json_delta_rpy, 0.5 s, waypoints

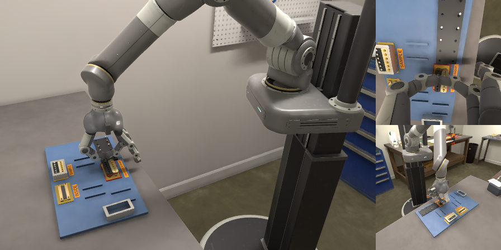R 638 76 930, 4 1 -100, -95 -30 -4, 0, tips 0 -12 158, 30 95 177, 0 9 161, -30 94 177. Base. Camera 514 966 1566, -13 -85 -51, -99 12 4

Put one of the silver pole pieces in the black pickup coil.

{"arm": {"position": {"x": 0.4, "y": -0.7, "z": -5.9}, "rotation": {"roll": -0.3, "pitch": 0.6, "yaw": 0.0}, "thumb": {"thumb_x": 0.0, "thumb_y": 11.6, "thumb_z": -7.4}, "index": {"index_x": 0.0, "index_y": 0.4, "index_z": -0.6}, "middle": {"middle_x": 0.0, "middle_y": -18.8, "middle_z": -12.2}, "ring": {"ring_x": 0.0, "ring_y": -0.1, "ring_z": 0.1}}, "base": {"forward": 0.1, "left": 0.0, "turn_left": 0.0}}
